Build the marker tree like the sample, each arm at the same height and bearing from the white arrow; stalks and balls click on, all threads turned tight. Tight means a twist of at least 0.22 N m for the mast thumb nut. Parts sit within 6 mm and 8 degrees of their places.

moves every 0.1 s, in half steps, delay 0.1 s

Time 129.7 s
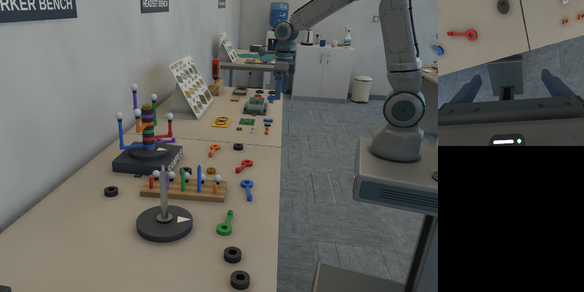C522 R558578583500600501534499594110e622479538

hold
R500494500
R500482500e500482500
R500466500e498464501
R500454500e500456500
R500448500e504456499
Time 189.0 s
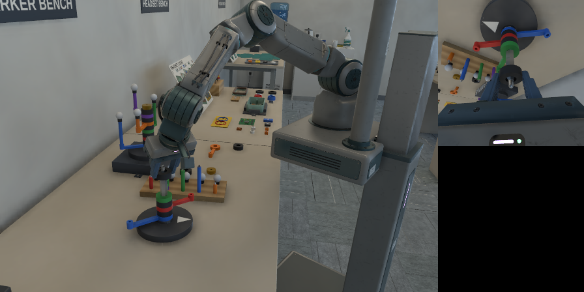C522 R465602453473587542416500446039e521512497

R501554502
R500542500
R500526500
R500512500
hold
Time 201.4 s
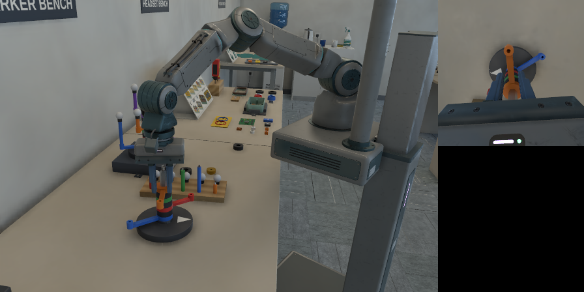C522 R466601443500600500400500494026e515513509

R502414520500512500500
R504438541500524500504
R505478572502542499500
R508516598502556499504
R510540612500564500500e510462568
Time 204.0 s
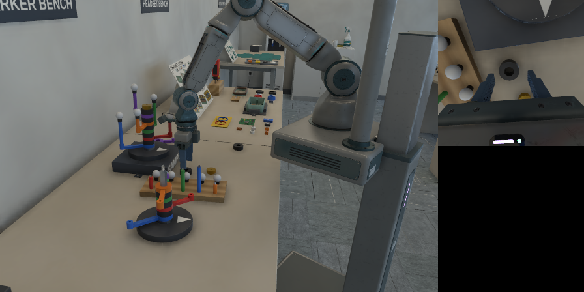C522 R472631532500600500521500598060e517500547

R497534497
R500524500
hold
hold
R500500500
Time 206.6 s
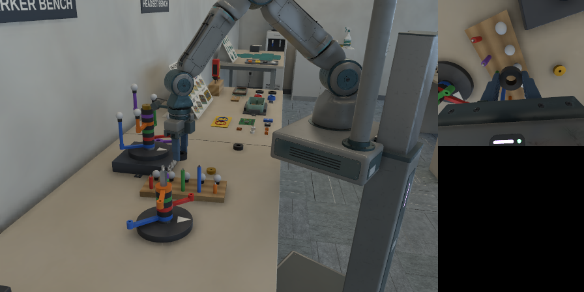C522 R470607500500600500540500592038e526488530

R493440398500520500500e516492447
R493444393500520500500
R493448392500518500500
R493454392500520500500
R493460392500520500500
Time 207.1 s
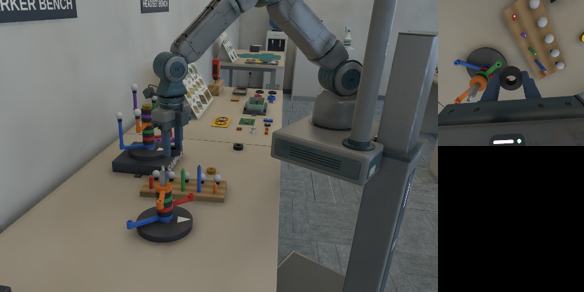C522 R468592471500600500557500582038e530488514

R495470399500518500500
R495480414500516500500
R494492439500510500500
R497502463499506502500
R500508485
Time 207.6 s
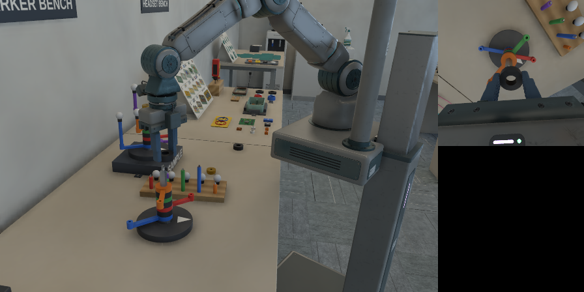C522 R467588451500600500567500574038e530494502

R501506496
hold
hold
R501500502
hold
hold
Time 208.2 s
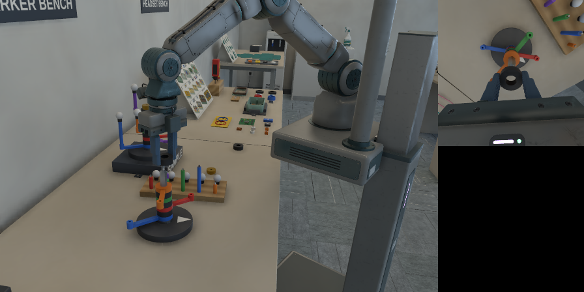C522 R467589450499600500567501574038e529495502

hold
R499502502
R495506506
R494514508
R495520510
R496526507
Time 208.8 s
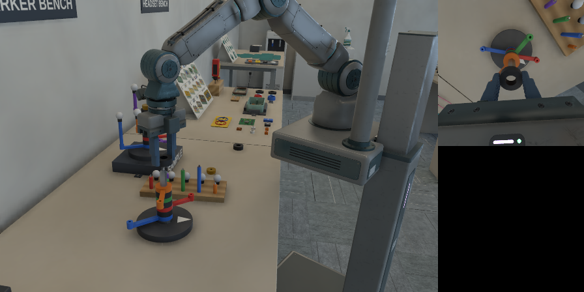C522 R466591452499600500567501574038e528496502

R495530506
R499536502
R501542502
R500544500
R500540500
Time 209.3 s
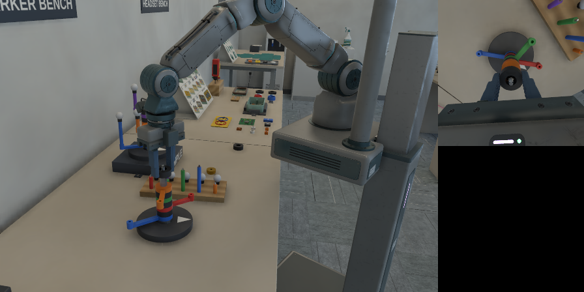C522 R465601453499600500567500574038e525501501

R501528502
R502514501
hold
hold
hold
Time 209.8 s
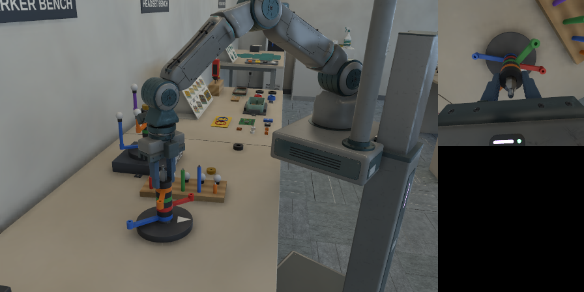C522 R465606453499600500567501574038e525502500

hold
hold
R500500500500500500518
hold
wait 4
R500484500
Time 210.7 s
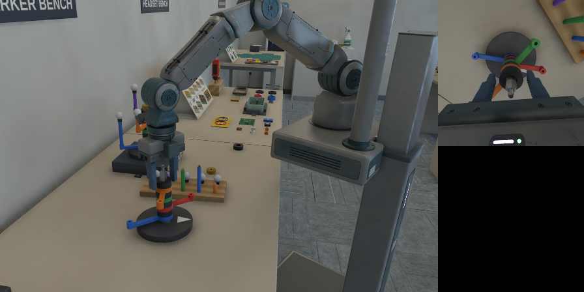C522 R465606452499600500567501574056e525503500

R501464502
R504436505
R512416511
R526412526501498498500
R545420545501496498500
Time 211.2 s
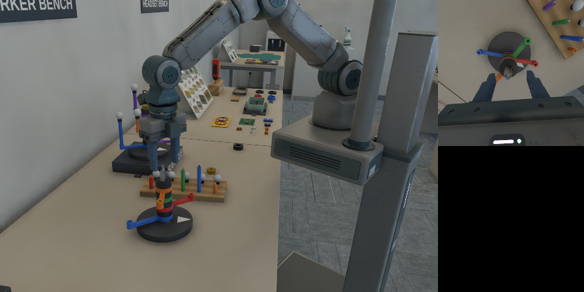C522 R468589455500600500566500575056e530492504

R563434565500496500500
R576446580500494500500
R577456590500494500500
R568464596499492498500
R552472605499492498500
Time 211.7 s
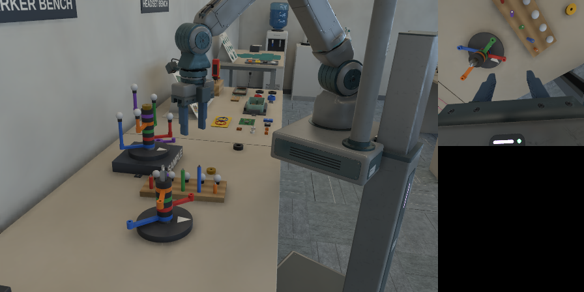C522 R485576474499600500563501578056e545474517

R536478614499492498500
R522486623502490499500
R512490626502490499500
R502496625499490498500
R493500625499488498503
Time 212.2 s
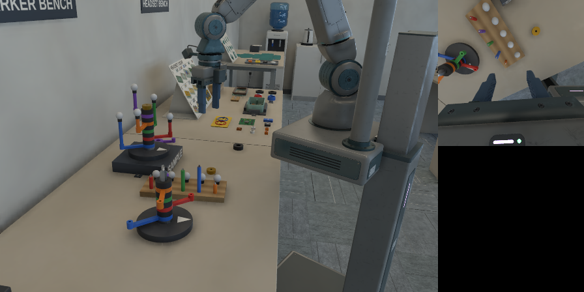C522 R492571510500600500554500584056e560462534

R485504625500488500500
R479506625500490500500
R476510624502490499500
R473510625502490499500
R468512622500490500500
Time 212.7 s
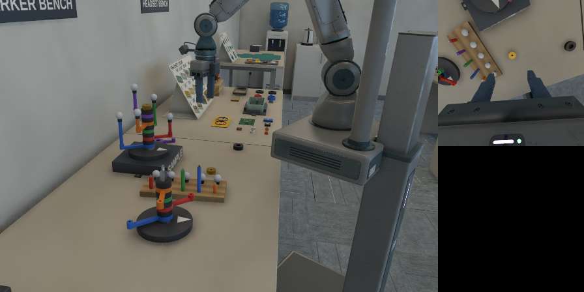C522 R486573544500600500545500589059e558464545

R462516618500490500500
R453520614501490502500
R446524612501490502500e451540560
R438528606500490500500e445550562
R429532598502492499500e439558556
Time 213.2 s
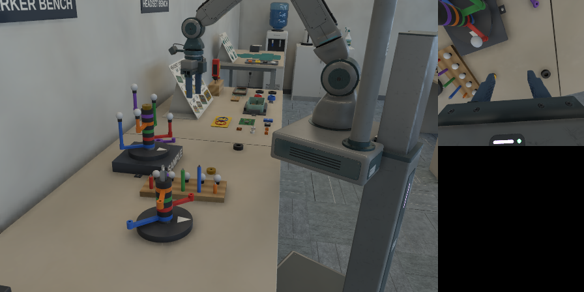C522 R473579576500600499537501593059e545473560

R419538585502492501500
R412542574501494502500
R404546568501494502500
R401550561501494502500
R411554552501494502500
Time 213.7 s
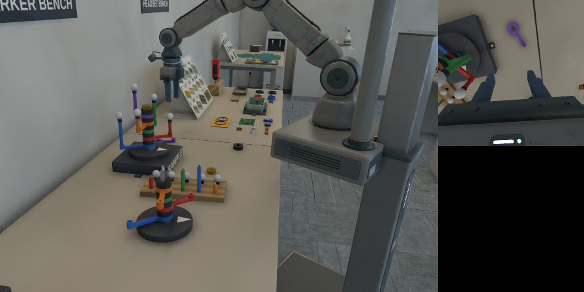C522 R449590597500600500531500595059e526497573

R427560541
R450570527502498501500
R470580513
R486586502501498502500
R496588499
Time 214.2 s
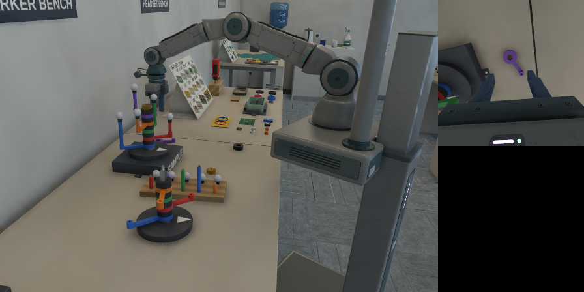C522 R437610604500600500528500596059e515522576

R500584500
R499574498
R501552498
R502532499
R502516499
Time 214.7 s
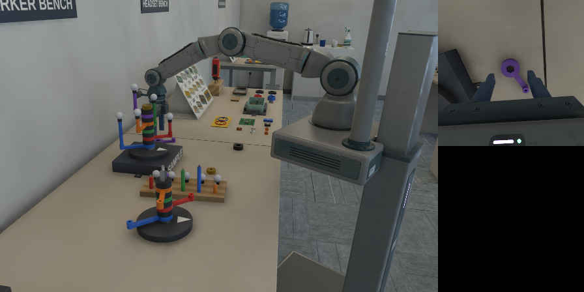C522 R437628604500600500528500596059e512532577

R500506500
hold
hold
R500506500
R498516501
R498528501
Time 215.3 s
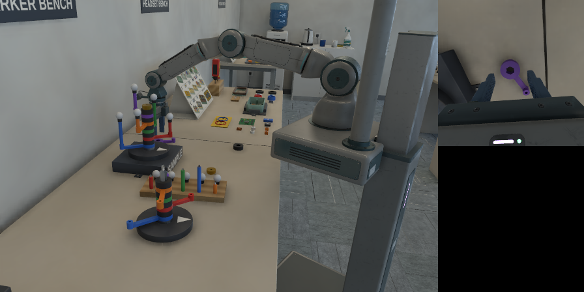C522 R437629604500600500528500596059e512534577

R498536501
R499532498500502500500
R499522498
R500510500
hold
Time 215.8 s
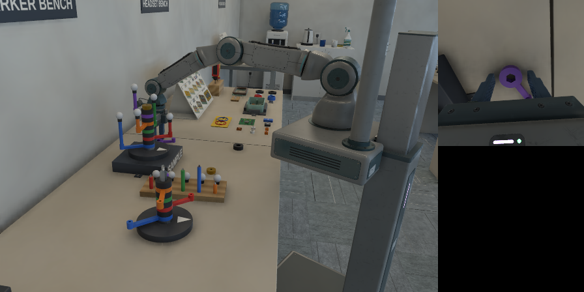C522 R437637603500600500529500596059e511539577

hold
R500500500500500500460
R500500500500500500460
R500500500500500500462
hold
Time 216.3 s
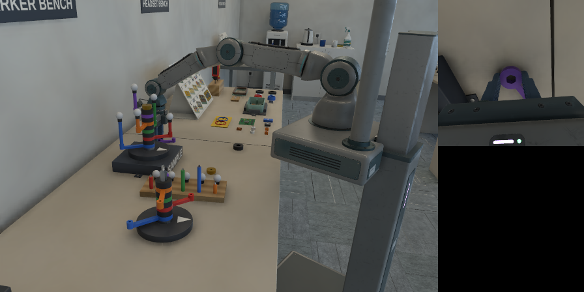C522 R436637604500600500529500596037e511539577

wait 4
R500492500
R500478500
R500454500
R500430500
R502408499
